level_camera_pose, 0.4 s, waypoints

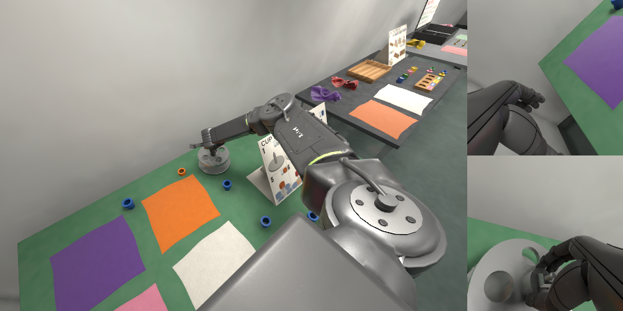R -93 625 586, 0 100 2, -2 -2 100, 27, tips 14 18 105, 22 58 105, 7 58 105, -9 36 47, -18 35 43. L -533 567 -115, 0 100 0, 64 0 -77, 81, tips 13 10 103, 18 -89 104, 3 -90 105, -11 -90 102, -24 -88 86. Base. Head -40 48. Camera 1567, 0 75 67, 100 0 0
R477656397500600502498498600027t500500500i500500500m500500500r500500500l500500500 L367642221500600500564500423081t500500500i500500500m500500500r500500500l500500500 B500500500 E500500

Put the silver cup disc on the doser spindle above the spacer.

R477657397500600502498498600012t504541481i496479492m498481491r501499500l501499501
